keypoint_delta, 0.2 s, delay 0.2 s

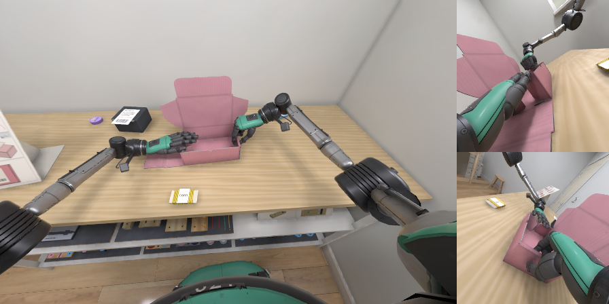R 43 436 450, -29 96 -3, -95 -29 -10, 0, tips 15 38 123, 16 59 125, 6 45 63, -10 43 56, -22 42 51. L -185 484 411, 61 78 11, -74 61 -27, 28, tips 49 -105 75, 26 -143 97, 4 -153 102, -18 -145 97, -39 -122 86. Base. Head -8 43. Camera 487, 1 74 67, 100 -1 0

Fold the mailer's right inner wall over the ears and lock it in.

R502505502504500500495497499t500495501i499502500m500498508r500498507l501498506 L503510500491505496499501499t501504506i500500500m500500500r500500499l499503503 B500500500 E500500
